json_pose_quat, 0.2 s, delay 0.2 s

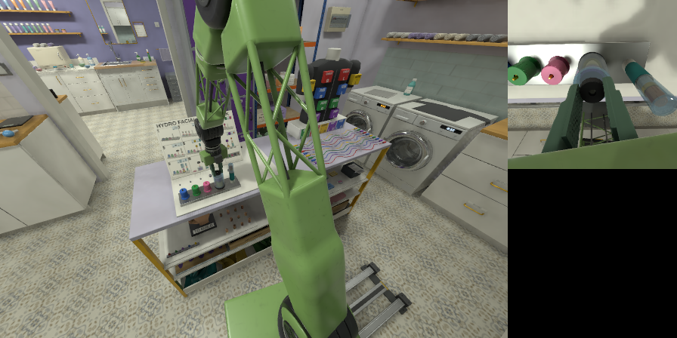R 654 175 956, 1 0 -100, 40 -92 1, 27. Base. Head -16 40. Camera 22 172 1495, 74 -21 -64, -27 -96 0
{"arm": {"position": [0.654, 0.175, 0.956], "rotation": [0.002, 0.979, 0.204, 0.004], "gripper": 0.027}, "base": [0.000, 0.000, 0.000], "head": [-0.273, 0.697]}

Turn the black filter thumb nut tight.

{"arm": {"position": [0.653, 0.175, 0.956], "rotation": [-0.001, 0.992, -0.123, 0.000], "gripper": 0.024}, "head": [-0.274, 0.697]}
